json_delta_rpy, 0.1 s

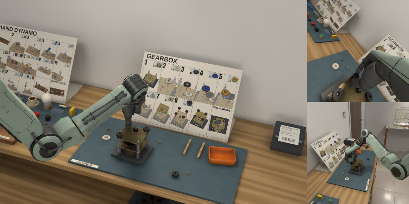R 565 -313 980, 2 0 -100, 95 30 2, 9, tips 20 37 148, 21 77 149, 9 54 76, -14 51 67. Camera -777 -712 1944, 83 19 -53, 25 -97 4

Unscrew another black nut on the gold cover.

{"arm": {"rotation": {"roll": 0.0, "pitch": 0.0, "yaw": 8.0}, "grip": 0.00, "thumb": {"thumb_x": -0.3, "thumb_y": -7.4, "thumb_z": 2.5}, "index": {"index_x": -0.8, "index_y": 6.8, "index_z": 2.7}}}
